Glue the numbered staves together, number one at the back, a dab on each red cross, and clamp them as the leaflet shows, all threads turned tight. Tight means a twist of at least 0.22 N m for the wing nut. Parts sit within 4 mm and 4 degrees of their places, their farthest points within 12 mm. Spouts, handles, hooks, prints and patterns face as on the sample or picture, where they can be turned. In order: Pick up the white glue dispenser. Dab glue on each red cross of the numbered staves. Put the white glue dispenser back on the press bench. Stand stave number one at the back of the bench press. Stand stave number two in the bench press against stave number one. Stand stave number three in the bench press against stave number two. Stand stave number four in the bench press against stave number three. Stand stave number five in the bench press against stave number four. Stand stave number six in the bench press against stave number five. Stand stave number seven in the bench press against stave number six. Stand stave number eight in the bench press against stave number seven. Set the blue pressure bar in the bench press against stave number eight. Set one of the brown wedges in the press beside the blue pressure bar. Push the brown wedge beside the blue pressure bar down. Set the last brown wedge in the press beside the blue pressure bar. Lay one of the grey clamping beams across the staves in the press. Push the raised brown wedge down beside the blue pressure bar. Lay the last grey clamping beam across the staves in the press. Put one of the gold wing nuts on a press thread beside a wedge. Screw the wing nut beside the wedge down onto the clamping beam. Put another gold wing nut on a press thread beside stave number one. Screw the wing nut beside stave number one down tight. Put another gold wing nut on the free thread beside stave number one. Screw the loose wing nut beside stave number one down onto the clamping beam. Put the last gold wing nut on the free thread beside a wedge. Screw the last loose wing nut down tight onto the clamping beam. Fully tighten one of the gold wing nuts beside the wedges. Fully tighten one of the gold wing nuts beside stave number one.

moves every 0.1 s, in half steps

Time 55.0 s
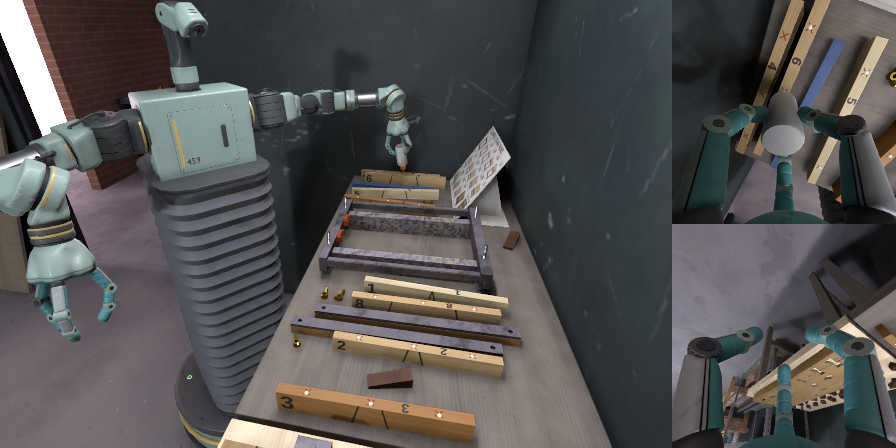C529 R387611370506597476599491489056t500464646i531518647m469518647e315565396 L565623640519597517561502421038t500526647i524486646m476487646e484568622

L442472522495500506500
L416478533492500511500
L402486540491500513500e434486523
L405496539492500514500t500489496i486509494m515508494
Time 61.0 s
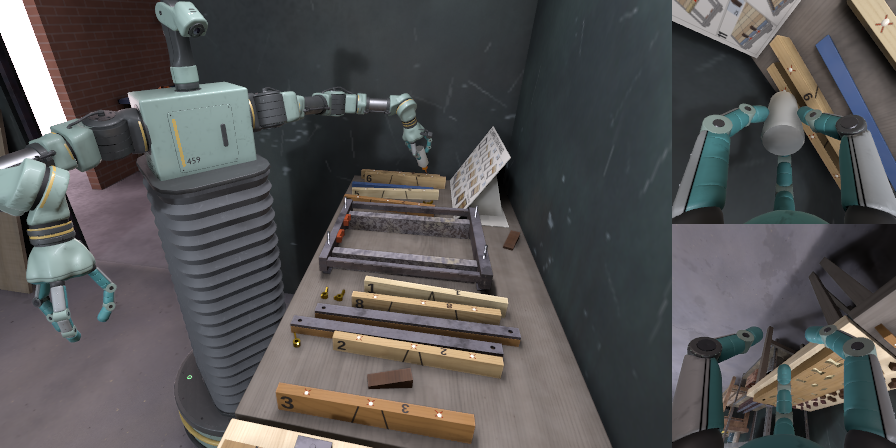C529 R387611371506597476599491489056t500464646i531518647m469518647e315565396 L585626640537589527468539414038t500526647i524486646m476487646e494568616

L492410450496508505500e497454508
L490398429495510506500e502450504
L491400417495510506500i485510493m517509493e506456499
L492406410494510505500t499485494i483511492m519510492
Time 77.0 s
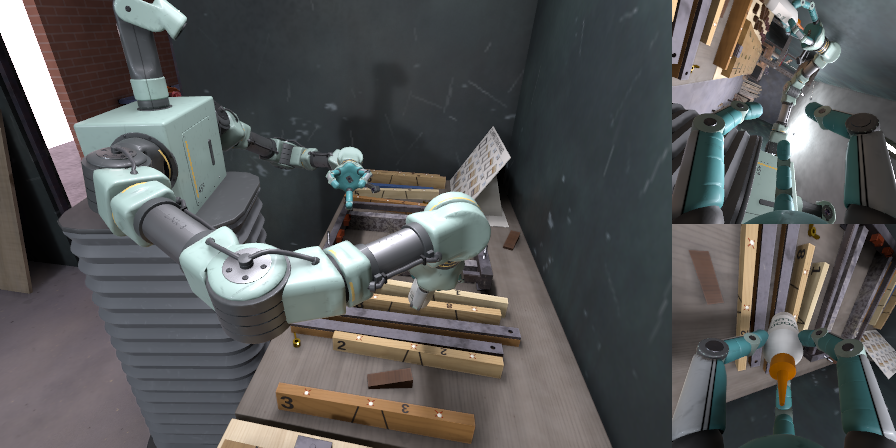C529 R542615392501587549550457575038t500472646i523513646m477512646e474568337 L506599476497499400587450498056t500536647i531482647m469482647e449604573

R557588422436498500500
R552598429436498500500
R544598440440498501500 L497498500
R533588455448498499500
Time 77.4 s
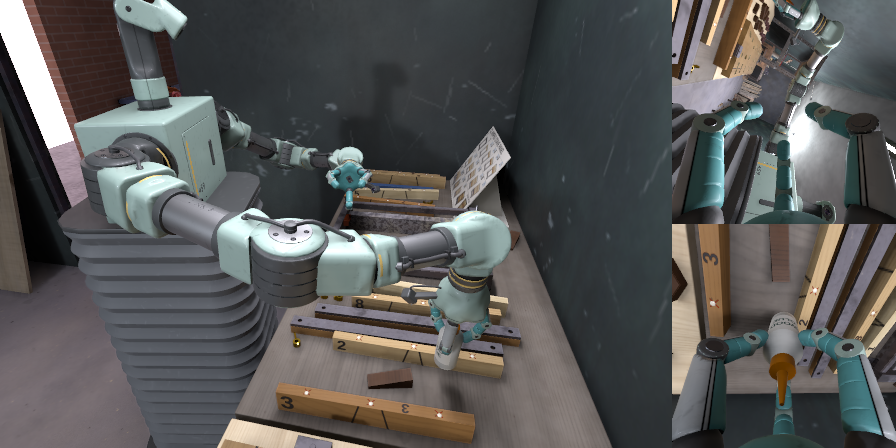C529 R552633377499599512550490586038t500472646i523513646m478512646e484566348 L506599476497499400587450498056t500536647i531482647m469482647e449604573

R519572474464498498500
R507560490481498499500
R500544497
R496532499
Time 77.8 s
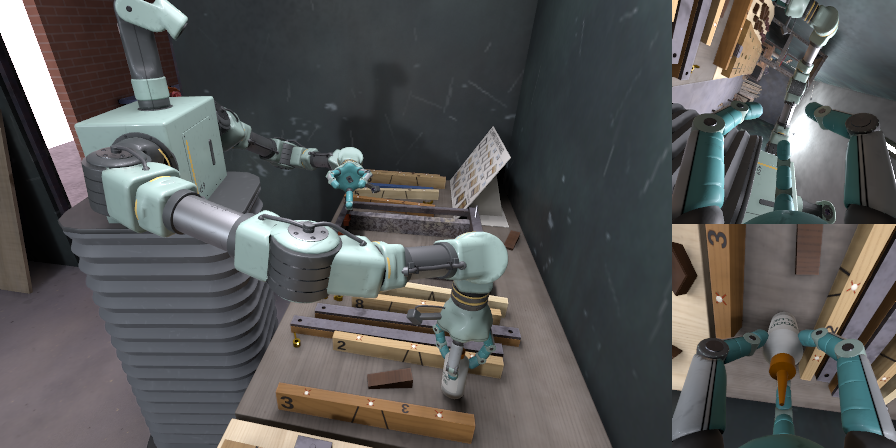C529 R554644375500600500549500587038t500472646i523513646m478512646e487570355 L506599476497499400587450498056t500536647i531482647m469482647e449604574

R496518502
hold
hold
hold
hold
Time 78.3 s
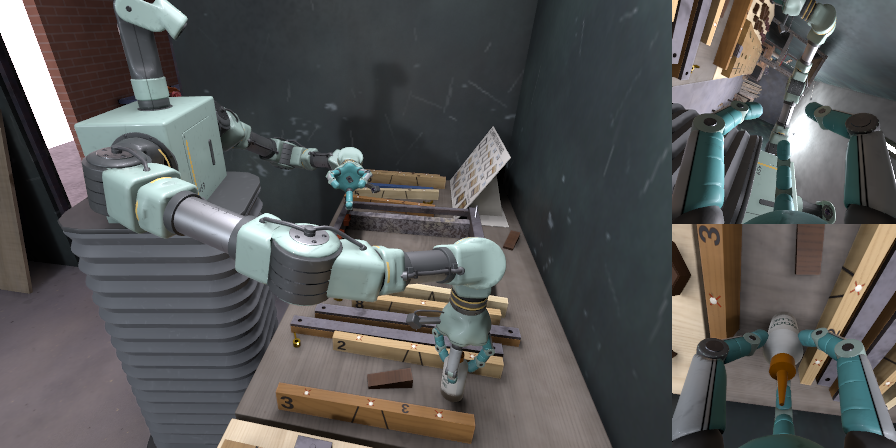C529 R554646375500600500549500587038t500472646i523513646m478512646e487572356 L506599476497499400587450498056t500536647i531482647m469482647e449604574

R496498499
hold
R494498498 L497498498
hold
R496496499
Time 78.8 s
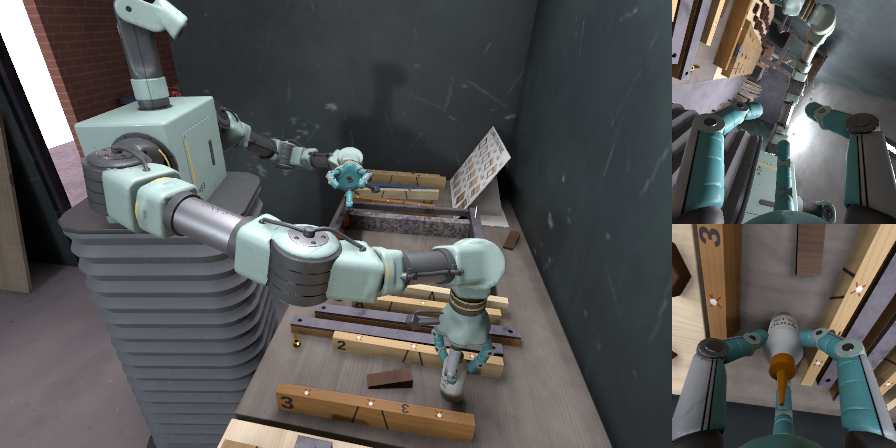C529 R554646375500600500549500587038t500472646i523513646m478512646e487572356 L506599476497499400587450498056t500536647i531482647m469482647e449604573

Rt500517493i482486490m517488491
hold
Rt500513495i486489493m513491494
Rt500504498i495496498m505497498
Rt500499500i501500500m500501500
Rt500498500i502501500m498501500
Rt500498500i502502500m497502500
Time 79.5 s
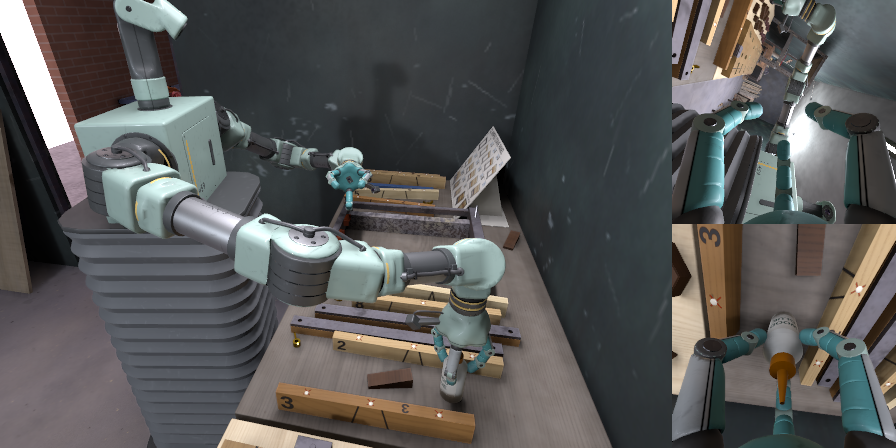C529 R554646375500600500549500587043t500469646i525514647m476514646e487572356 L506599476497499400587450498056t500536647i531482647m469482647e449604573

Rt500497500i503502500m496502500
Rt500495500i505504500m494504500
Rt500496500i505503500
hold
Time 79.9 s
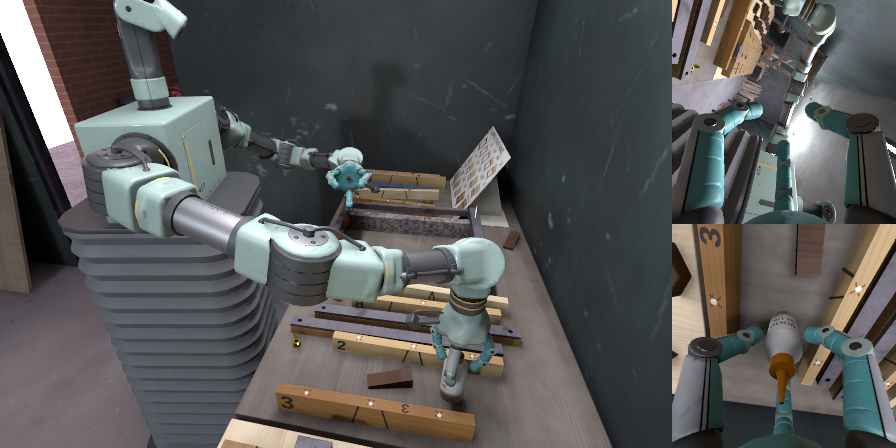C529 R554646375500600500549500587054t500464646i530517647m470517646e487572356 L506599476497499400587450498056t500536647i531482647m469482647e449604573

hold
R496492499
R496468499
R497438500
R497406500
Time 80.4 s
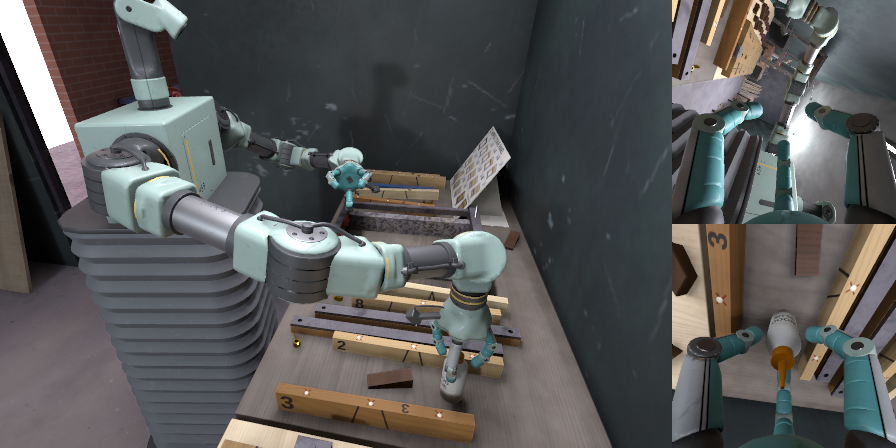C529 R554641375500600500549500587056t500464646i531518647m469518646e487569355 L506599476497499400587450498056t500536647i531482647m469482647e449604573

R496394499
R496404499
R497426500
R497448500
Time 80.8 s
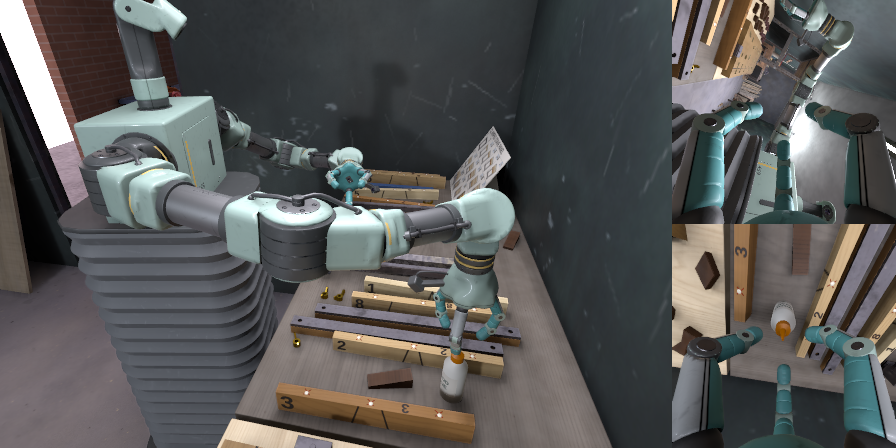C529 R554624375500600500549500587056t500464646i531518647m469518646e486559352 L506599476497499400587450498056t500536647i531482647m469482647e449604573

R497462500
R497476500
R496488499
hold
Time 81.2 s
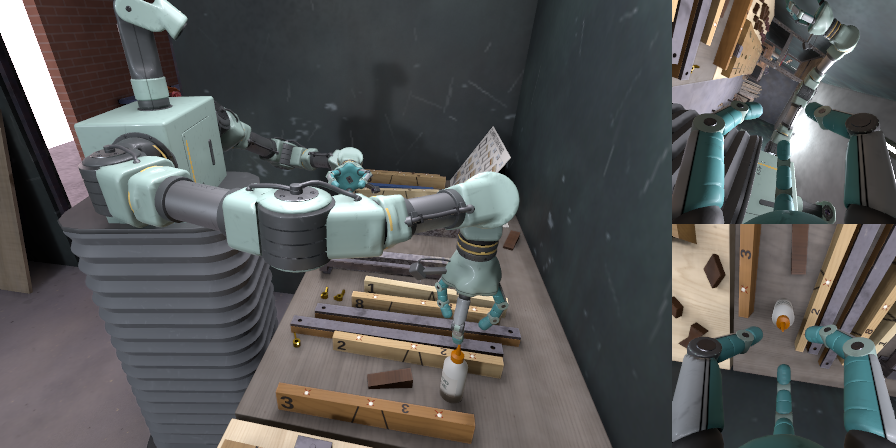C529 R554619375500600500549500587056t500464646i531518647m469518646e486556352 L506599476497499400587450498056t500536647i531482647m469482647e449604573

hold
hold
B501504500
B503514501
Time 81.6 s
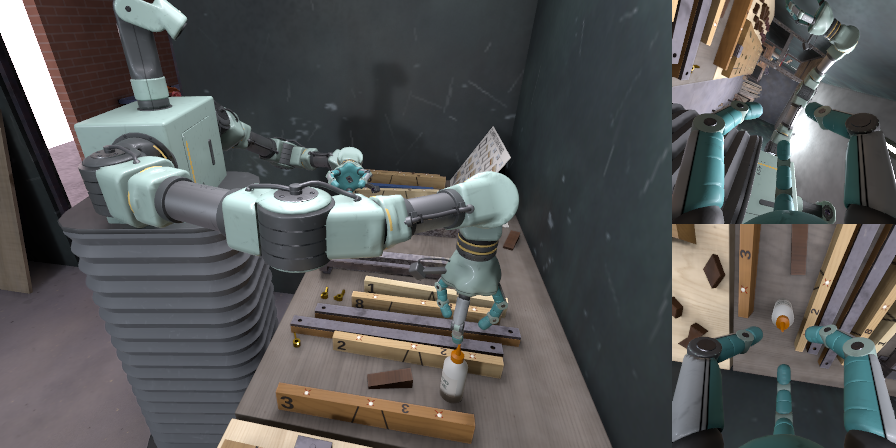C529 R554619375500600500549500587056t500464646i531518647m469518646e487556353 L506599476497499400587450497056t500536647i531482647m469482647e449604574

B506529501
B509542502
B511551503
B512554504
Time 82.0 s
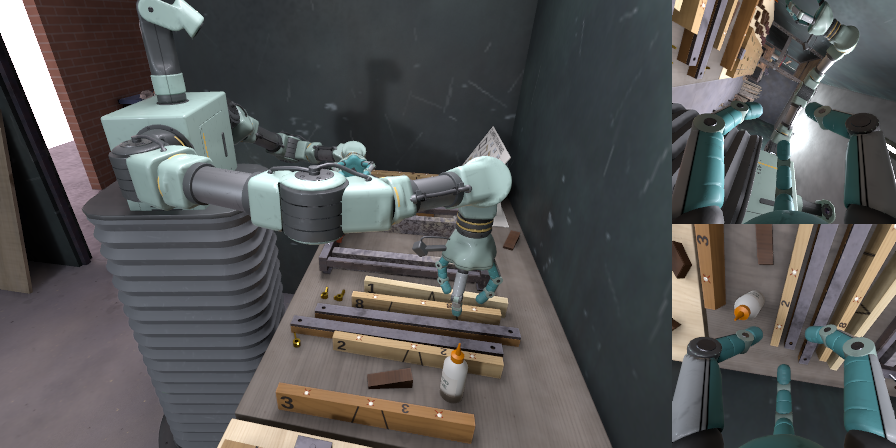C529 R559619396500600500548500588056t500464646i531518647m469518646e491556370 L510599496498499400587450498056t500536647i531482647m469482647e452604590

B512552503
B510544502
B507532501
B504518501
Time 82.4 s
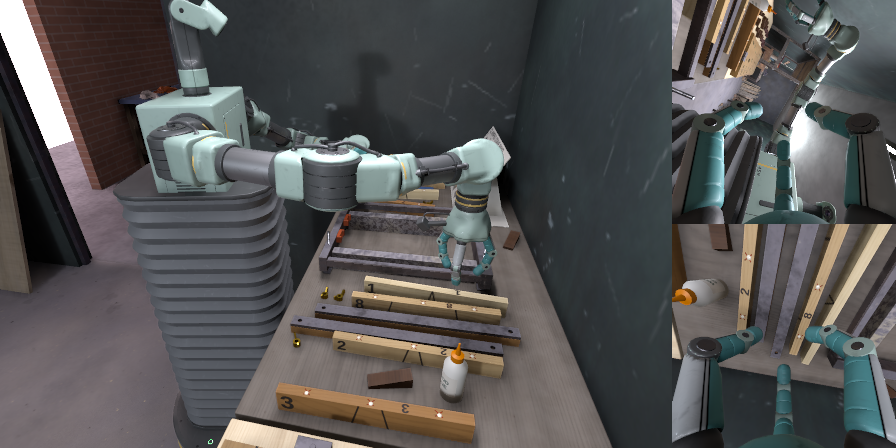C529 R564619415500600499548501588056t500464646i531518647m469518646e496556389 L515599515498499400587450499056t500536647i531482647m469482647e456604610

hold
hold
hold
hold
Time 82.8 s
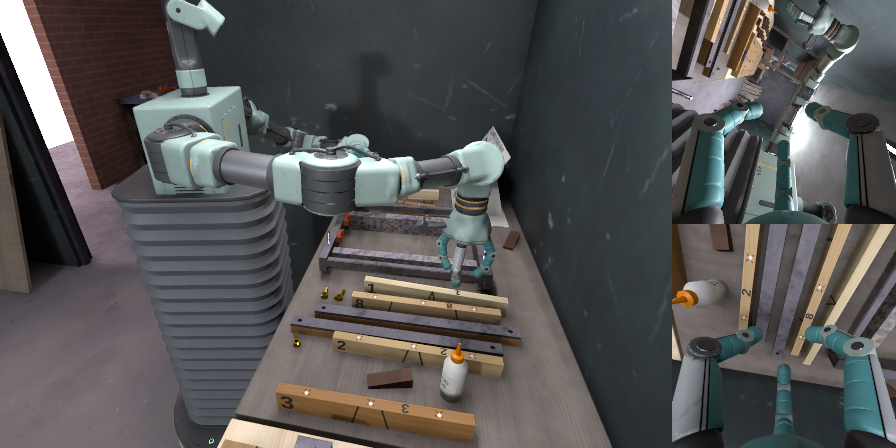C529 R563619413500600500548500588056t500464646i531518647m469518646e496556390 L514598513498499400587450498056t500536647i531482647m469482647e456604611

hold
hold
hold
hold
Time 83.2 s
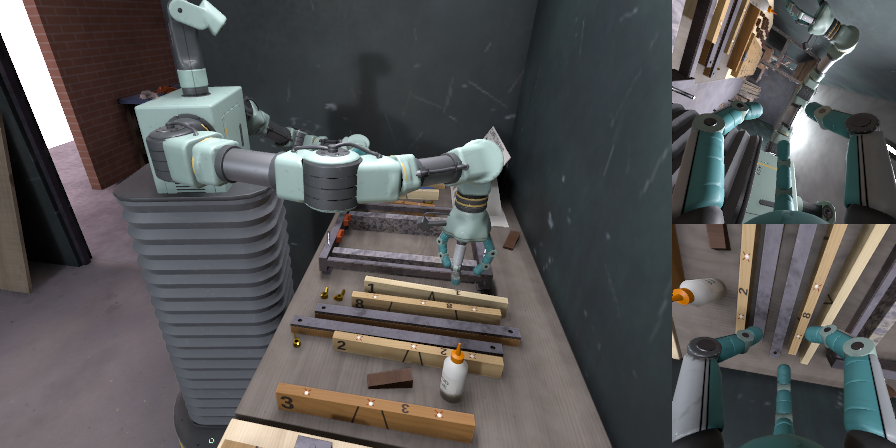C529 R564619415500600500547500588056t500464646i531518647m469518646e497556391 L514599515498499400587450499056t500536647i531482647m469482647e456604611

hold
R490506545500494500500t500504500i496498500m503498500
R483516591500488500500m504498500
R480540619500482500500t500504500i496498500
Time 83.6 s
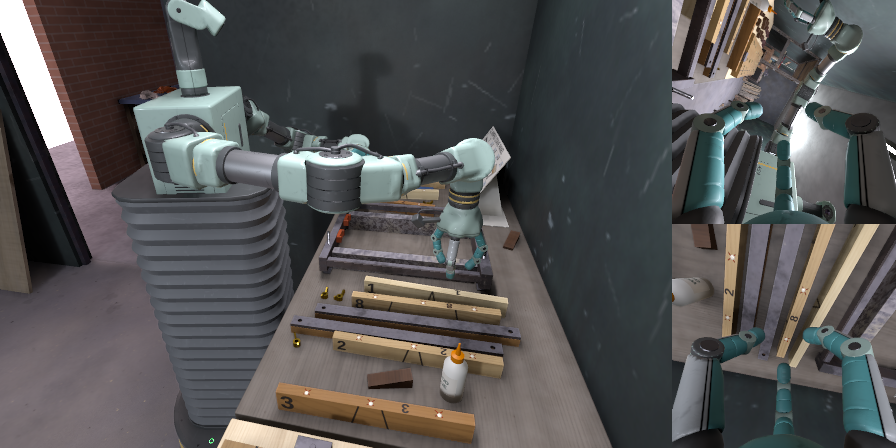C529 R562621425500600500543500590049t500468646i528516647m472516646e498557393 L514599514498499400587450499056t500536647i531482647m469482647e456604611

R483562609500482500500t500504499i494497498m505497498
R484588590500484500500t500517494i479488491m521488491
R487598572501484498500t500504499i494497498m506497499
R489594549501486498500t500513496i484491493m516491494
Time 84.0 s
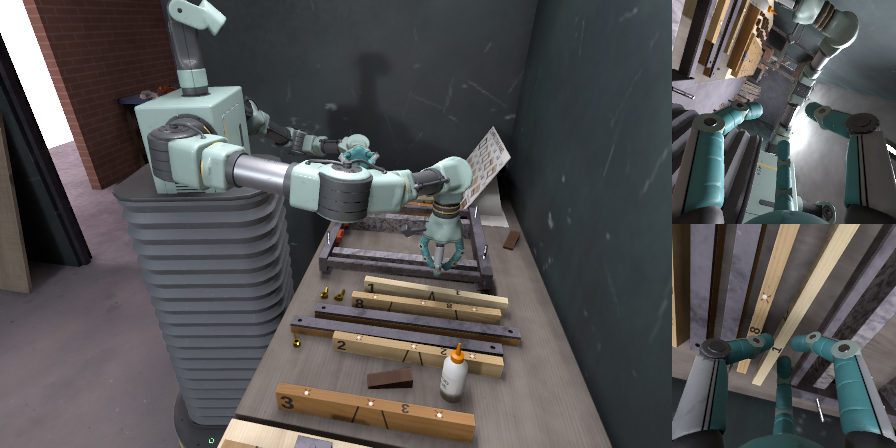C529 R560638441500600500533500594024t500477644i516509642m484509643e501566401 L514599515498499400587450499056t500536647i531482647m469482647e456604611

R492578531501488498500t500491504i511506505m489506505
R495546514t500492503
R496518505
hold
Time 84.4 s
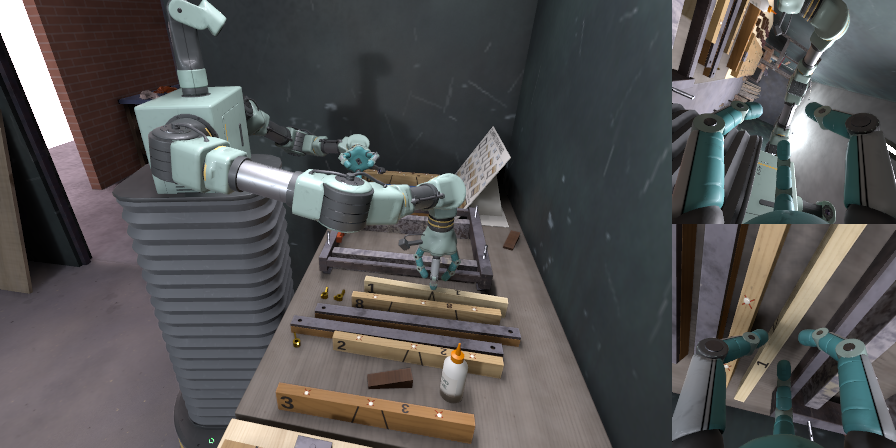C529 R559646444500600500529500596042t500471646i525514646m475514646e502573405 L514599514498499400587450499056t500536647i531482647m469482647e456604611

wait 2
R497498498
R497500498
R496516499502500501500
R496532502
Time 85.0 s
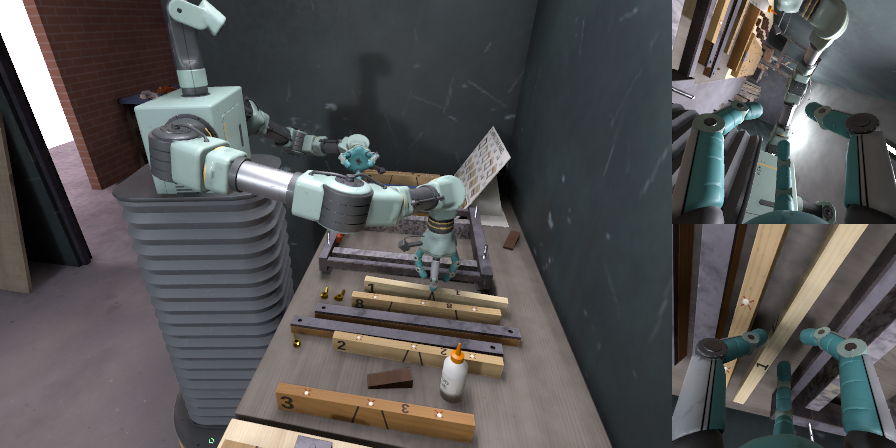C529 R559648444500600500529500596044t500470647i526515647m474515647e501573405 L514599515498499400587450499056t500536647i531482647m469482647e456604611

R496542502
R497538500
R497524498
hold
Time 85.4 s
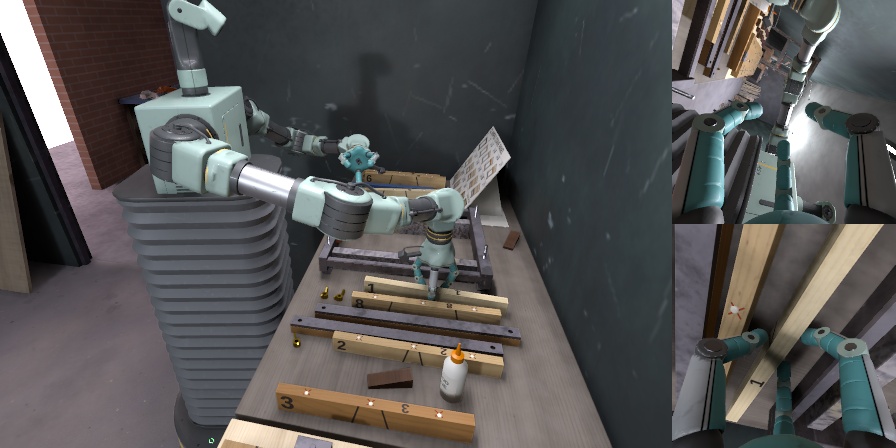C529 R559655445500600501529500596044t500470647i526515647m474515647e501578407 L514599515498499400587450499056t500536647i531482647m469482647e456604611

hold
R496498499
hold
Rt500505500i495498500m505498500 Lt500508500i507496500m493496500
Lt500511500i510494500m490494500
Rt500505500i495497500m505497500 Lm491495500
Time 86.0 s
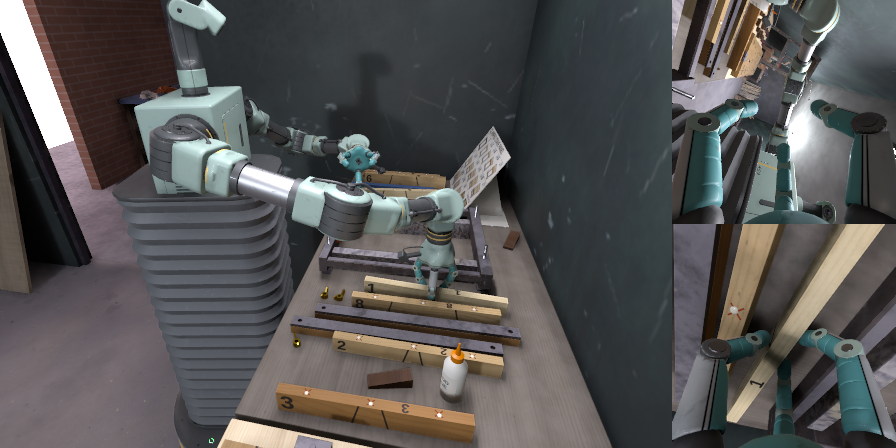C529 R559655445500600501529500596035t500474646i522513647m478513647e501578407 L514599515498499400587450499072t500544647i538478647m462478647e456604611

Rt500505500i495497500m504497500 Lt500505500
Rt500505500i496497500m504497500
Rt500499500i500499500m505497500
Rt500499500m505497500
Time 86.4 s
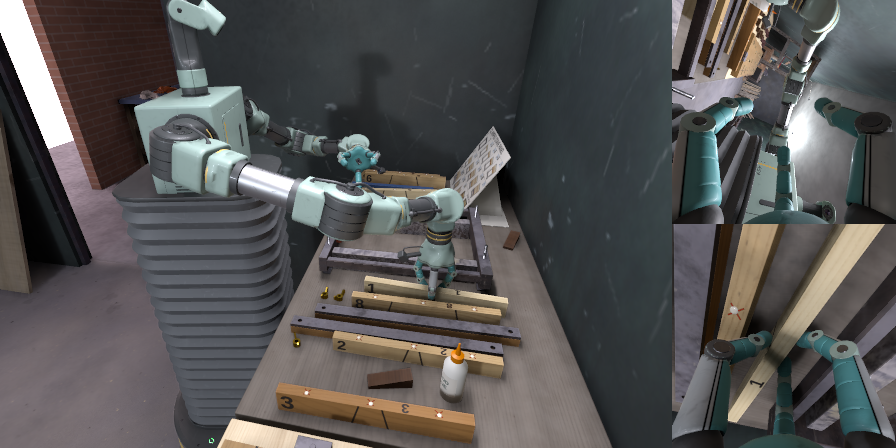C529 R559655445500600501529500596030t500476647i520512647m482512647e501578407 L514599515498499400587450499078t500547647i541476647m459476647e456604611

R498498499m506496499
Rm506496499
Rm506496499
Rm505495499
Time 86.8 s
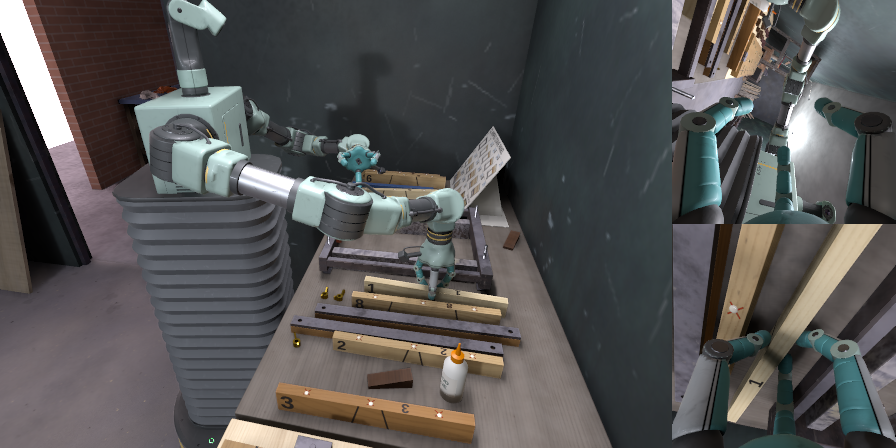C529 R559655445500600501529500596028t500475647i520511647m486510648e501578407 L514599515498499400587450499079t500547647i541476647m459476647e456604611

Rm505495499
Rm505495499
Rm506495499
Rm506494499
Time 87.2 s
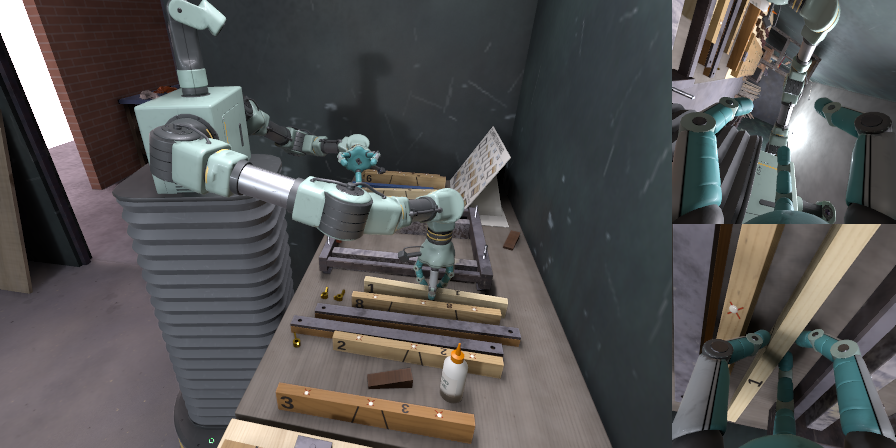C529 R559655445500600501529500596026t500474647i520511647m489509648e501578407 L514599515498499400587450499079t500547647i541476647m459476647e456604611

Rt500505498i496498498m505495497
Rt500512495i487493494m512490491
Rt500519492i480489489m519486485
R497490498t500520491i482489490m519484485 L509496481517500500500
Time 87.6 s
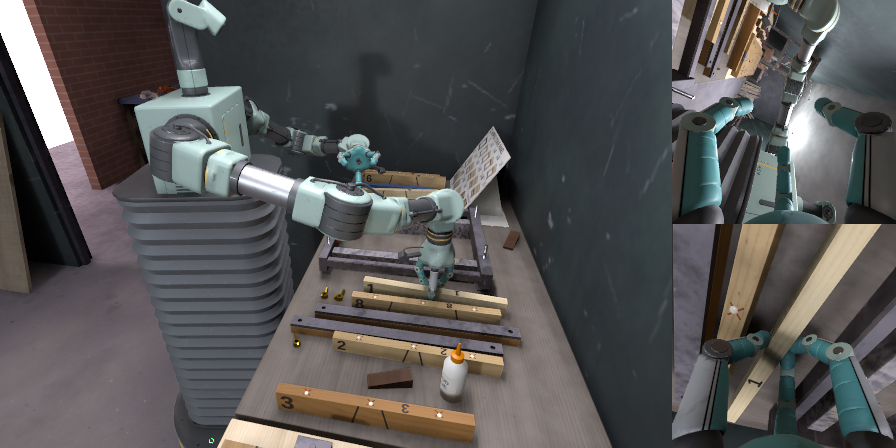C529 R559655445500600500529500596014t500475647i509508642m497508644e501578407 L514599514498500400587450499079t500547647i541476647m459476647e456604611

R497478498t500521491i491491494m513485489 L530494452546500499500e573450484
R498462499t500520491i489491493m514486487 L550492428571500497500e616420466
R498448499m513486488 L560492415581498497500e638400443
R498432499 L558494421577498497500
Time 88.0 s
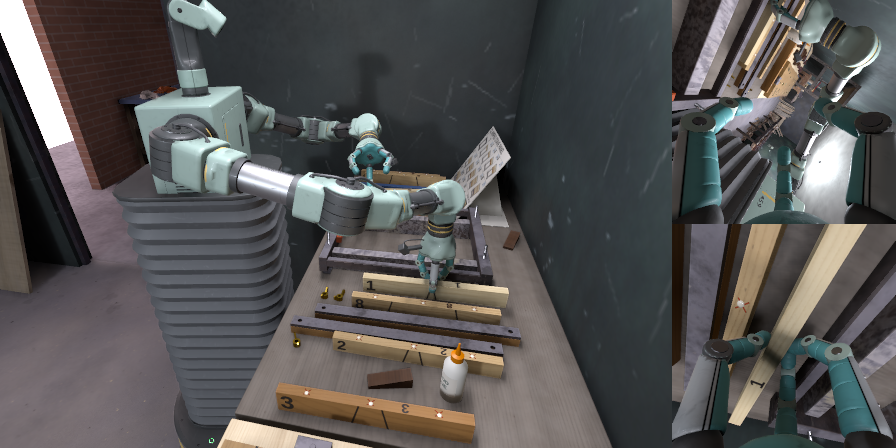C529 R559649445500600501529500596014t500475647i509507642m498508644e501575406 L524600502497541409586455477079t500547647i541476647m459476647e474591606

R497416498 L548498434567496497500
R488414493503488500500 L532500456547496497500
R472426484507468500500 L513498479526498499500
R460438476511450498500
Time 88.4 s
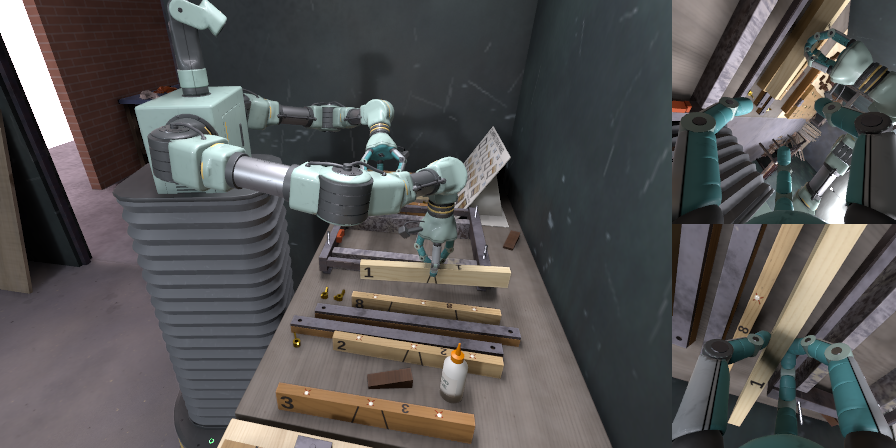C529 R556635443500600503517497598014t500475647i509507642m498508644e501566400 L530601495499564424586462467079t500547647i541476647m459476647e489577596

R456444475512442497500 L497496500
R455446477514440495500
R455448477514440495500
R455448477512442494500
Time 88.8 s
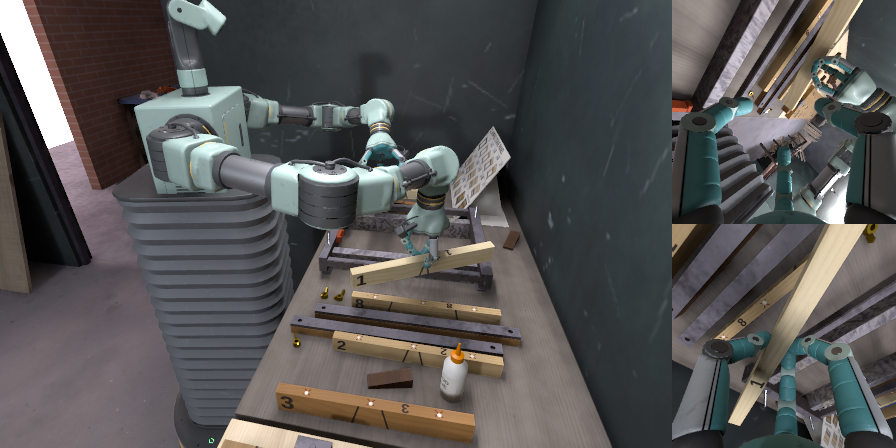C529 R549625439500599512478488597014t500475647i509507642m498508644e495561387 L530601495499565424586462467079t500547647i541476647m459476647e490577595

R454448479513442492500
R451448482511442491500
R450448483513442489500
R449448485513442489500
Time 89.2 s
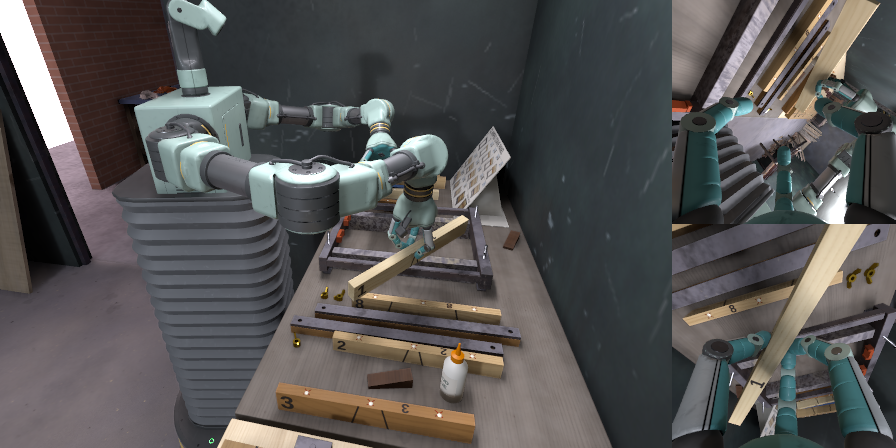C529 R540616435501598520443484580014t500475647i509507642m498508644e488557377 L530601495499565424586462467079t500547647i541476647m459476647e490577595

R449448488514442488500
R447450491512442487500m513485488
R448450494513442485500
R447452498513444482500
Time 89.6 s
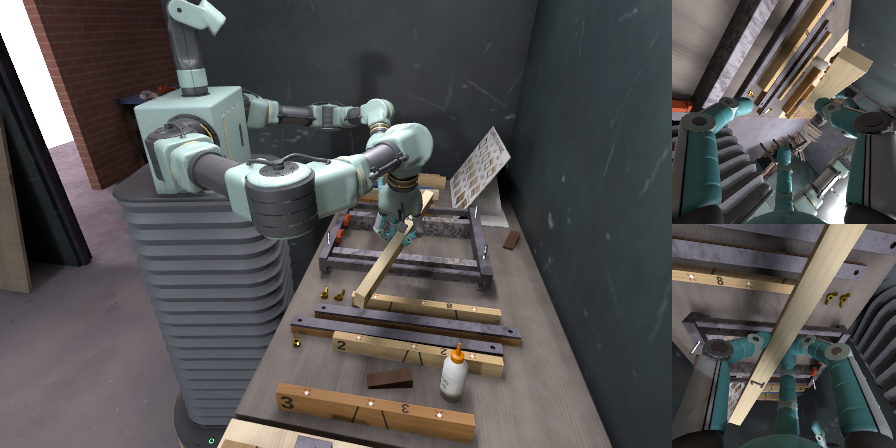C529 R530607433500596529416485552014t500475647i509507642m498508644e480554369 L530601495499565424586462467079t500547647i541476647m459476647e490577595

R447450501513444482500
R445452507511444481500
R445454514513444479500
R445460524514446478500
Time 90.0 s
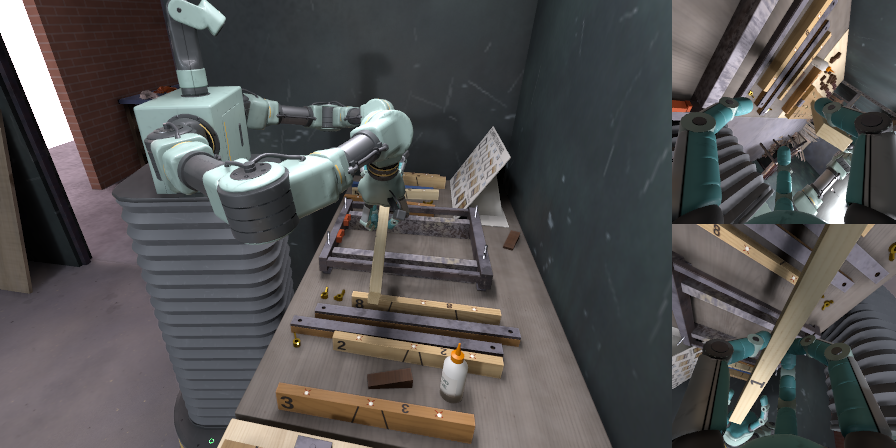C529 R521599435501593537402494517014t500475647i509507642m498508644e473552363 L530601495499565424586462467079t500547647i541476647m459476647e490577595

R449464532514446478500
R455472544514446478500m512484489
R466480554512446477500
R477490562512448474500
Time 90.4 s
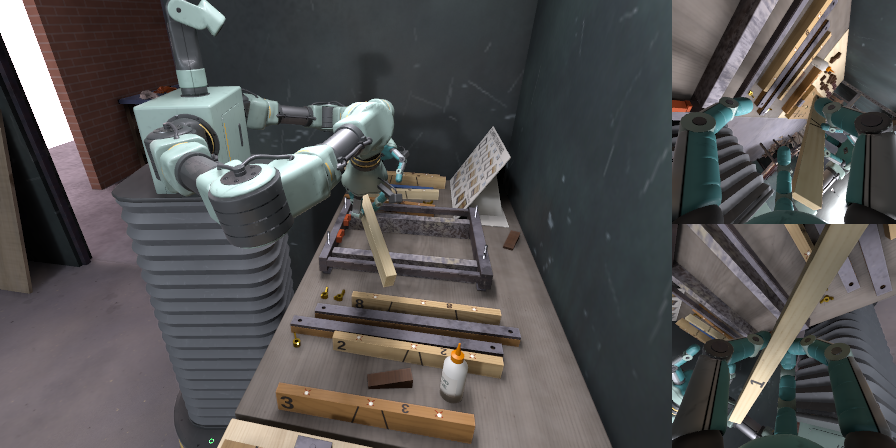C529 R513594444500590545402509482014t500475647i509507642m498508644e471552361 L530601494499565424586462467079t500547647i541476647m459476647e490577595

R486498567513448472500
R496506566514448471500
R507512565514448471500
R514516562512450469500
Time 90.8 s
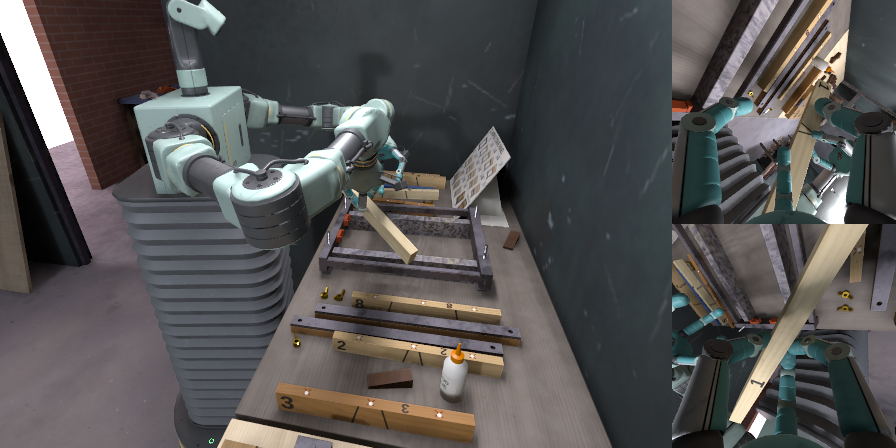C529 R513596456500585552417529452014t500475647i509507642m498508644e476555365 L530601495499565424586462467079t500547647i541476647m459476647e490577595

R521518560514452468500
R525520558513452465500
R529522556513452465500
R531522552513452465500
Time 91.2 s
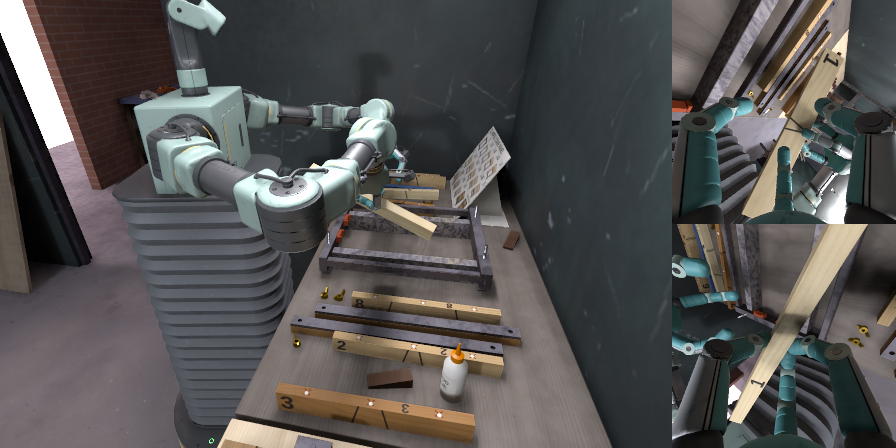C529 R518600468500580559445550433014t500475647i509507642m498508644e482560371 L530601495499565424586462467079t500547647i541476647m459476647e490577595

R532524551513454465500
R536524549513456462500
R537524547514456461500
R537522542513460462500
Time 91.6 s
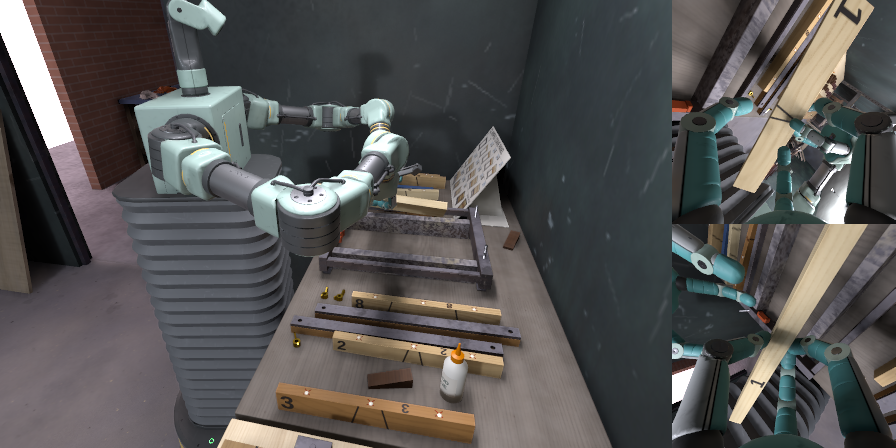C529 R526605477500575566480565427014t500475647i509507642m498508644e488566378 L530601495499565424586462467079t500547647i541476647m459476647e490577595

R530518534511466468500
R520512524506476478500m512483488
R509504511504488488500
hold
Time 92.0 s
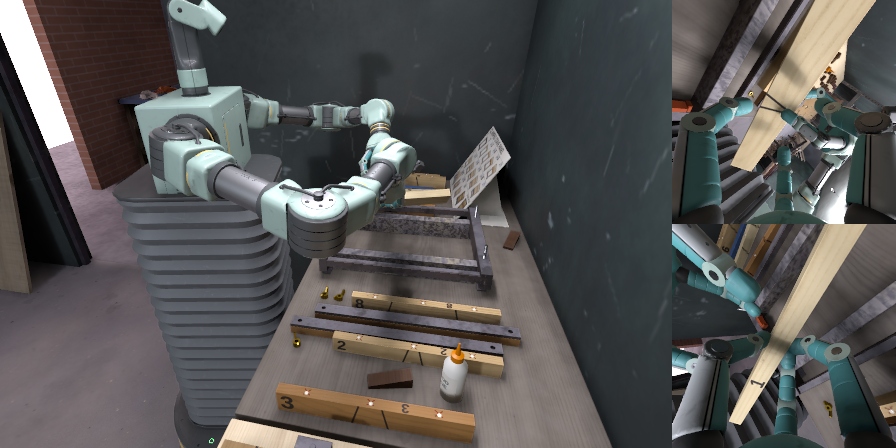C529 R530608481500572569499569428014t500475647i509507642m498508644e490570382 L530601495499565424586462467079t500547647i541476647m459476647e490577595

hold
hold
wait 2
L497498500
R499496502
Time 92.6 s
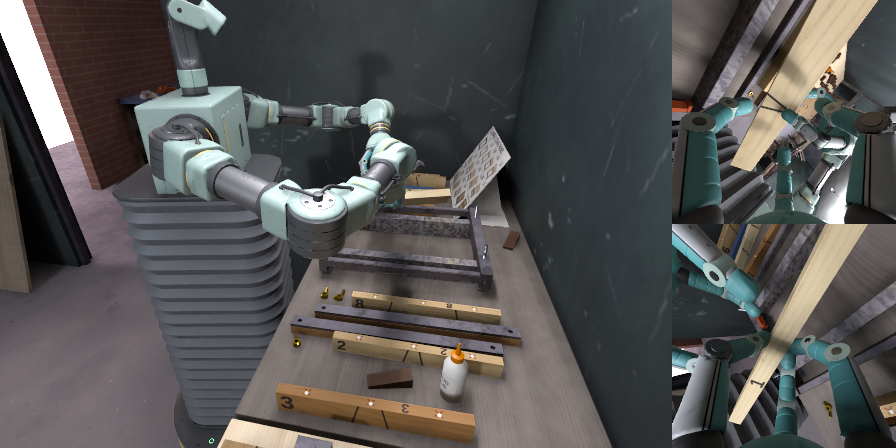C529 R530608481500572569499569428014t500475647i509507642m498508644e490570382 L530601495499565424586462467079t500547647i541476647m459476647e490577595

hold
hold
hold
L496508485501494496500
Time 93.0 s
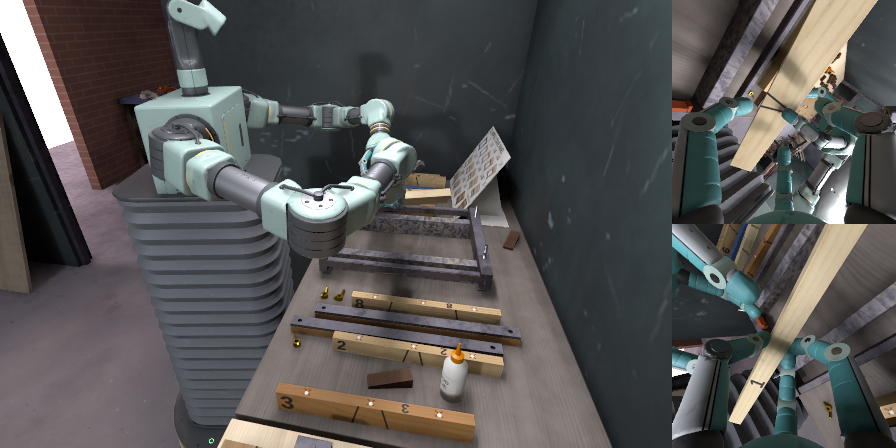C529 R530608482500572569499569428014t500475647i509507642m498508644e490570382 L530601495499565424586462467079t500547647i541476647m459476647e490577595

L495518466500488493500
L494528454
Rm511482488 L496528458
L498520472
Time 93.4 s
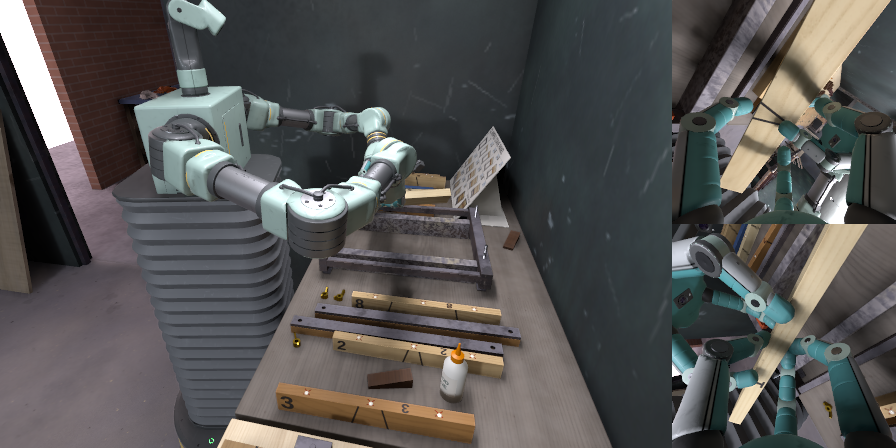C529 R530608481500572569499569428014t500475647i509507642m498507644e490570382 L530606487505565424587460471079t500547647i541476647m459476647e491580592

hold
hold
hold
hold
hold
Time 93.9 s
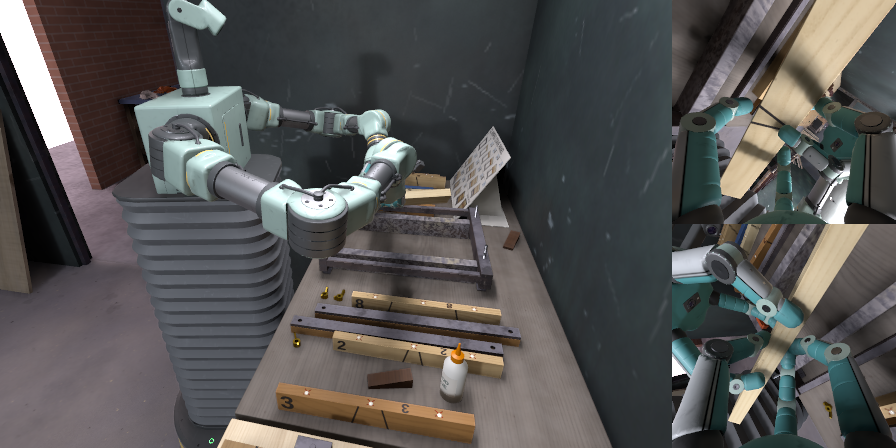C529 R530608482500572569499569428014t500475647i509507642m498507644e490570382 L530607486505565424587460471079t500547647i541476647m459476647e491581591

Lt500495500i496503500m504503500
hold
Lt500495500i496503500m504503500
Lt500495500i495502500m505502500
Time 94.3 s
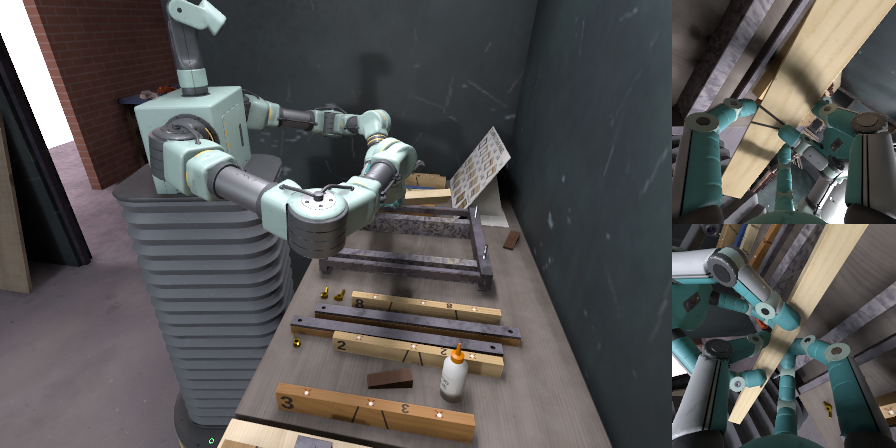C529 R530608481500572569499569428014t500475647i509507642m498507644e490570382 L530607486505565424587460471069t500542647i538479647m463479647e491581591

Lt500495500i495502500m505502500
Lt500495500i495502500m505502500
Lt500499500i500500499m505503500
Lm505503500
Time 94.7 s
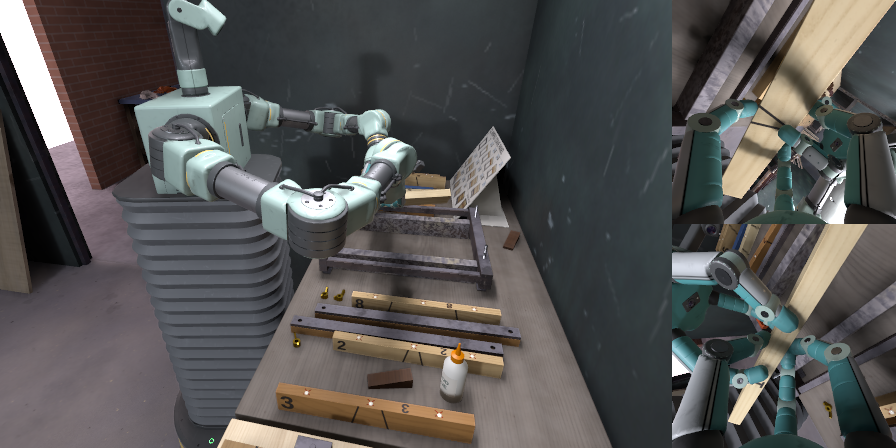C529 R530608481500572569499569428014t500475647i509507642m498507644e490570382 L530607486505565424587460471063t500539647i537479647m467482647e491581591

Lt500501500m505503500
Lt500498499i499501500m502500499
Lt500491498i490506499m509504497
Lt500484496i482511496m517509494
Lt500481494i476514492m523512491
